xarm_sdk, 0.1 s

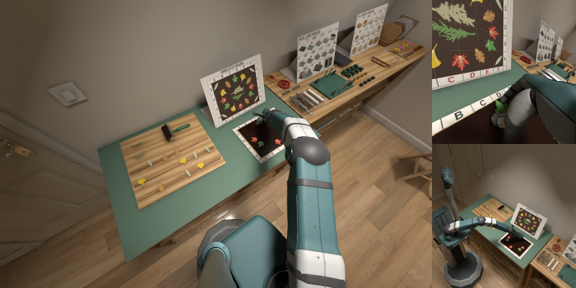R 524 603 31, -14 26 -96, 88 48 0, 18, tips 15 23 124, 16 68 126, 7 44 72. Base. Head 58 60. Camera -25 230 788, 27 42 -87, 85 -53 0
arm.set_servo_cartesian([523.8, 602.6, 30.6, 179.9, -17.2, 118.8])
arm.set_gripper_position(162)
arm.move_thumb(15.4, 22.7, 124.1)
arm.move_index(15.5, 68.4, 125.8)
arm.move_middle(6.8, 43.6, 72.1)
base.move(0.0, 0.0, 0.0)
head.move(58.0, 60.0)

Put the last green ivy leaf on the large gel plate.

arm.set_servo_cartesian([523.8, 602.9, 29.2, 180.0, -17.2, 118.8])
arm.set_gripper_position(165)
arm.move_thumb(15.4, 21.7, 124.1)
arm.move_index(15.5, 69.4, 125.8)
arm.move_middle(6.7, 43.6, 72.5)
head.move(57.9, 60.0)
